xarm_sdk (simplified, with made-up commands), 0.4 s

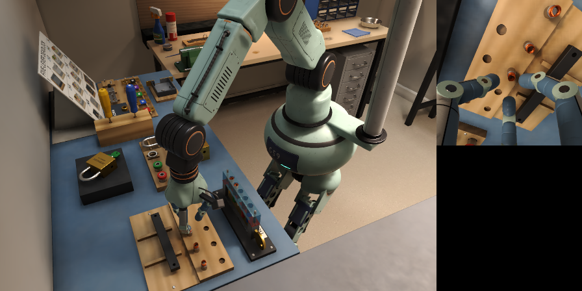R 514 111 71, 0 0 -100, 96 -26 0, 28, tips 0 -22 146, 19 11 147, -19 11 147. Base. Camera 757 540 684, -48 -62 -62, -79 62 -1
arm.set_servo_cartesian([514.1, 110.9, 70.5, -179.9, 0.0, 74.7])
arm.set_gripper_position(168)
arm.move_thumb(0.0, -22.1, 146.3)
arm.move_index(19.2, 11.2, 146.7)
arm.move_middle(-19.0, 10.8, 146.7)
base.move(0.0, 0.0, 0.0)

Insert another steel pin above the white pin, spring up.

arm.set_servo_cartesian([516.8, 111.2, 65.8, -180.2, -0.1, 74.7])
arm.set_gripper_position(166)
arm.move_thumb(0.0, -22.2, 146.2)
arm.move_index(19.2, 11.3, 146.6)
arm.move_middle(-19.1, 10.9, 146.6)
